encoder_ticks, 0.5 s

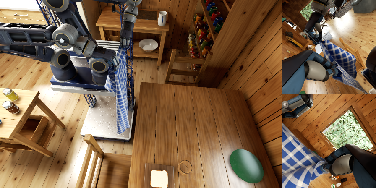R joints 23 43 112 113 -52 31 16, 396 288 662, 1 34 -94, 0 94 34, 0, tips 12 31 105, 19 43 106, 3 42 107, -11 39 102. L joints 101 -23 -6 124 -149 -99 79, 233 290 655, 1 -21 -98, -100 -4 0, 0, tips 17 -34 104, 19 -45 106, 3 -39 105, -10 -39 103. Torso joints 716. Camera 866 434 1116, -59 -3 -81, -9 100 2
2313,2532,3323,3333,1452,2403,2228,0,12,31,105,19,43,106,3,42,107,-11,39,102,3201,1789,1976,3459,350,925,2945,0,17,-34,104,19,-45,106,3,-39,105,-10,-39,103,716

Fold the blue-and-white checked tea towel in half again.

2311,2538,3321,3329,1452,2401,2225,0,20,74,76,14,15,89,5,25,96,-10,38,103,3200,1791,1976,3459,351,928,2941,0,19,-72,77,14,-14,88,5,-27,97,-10,-39,102,717
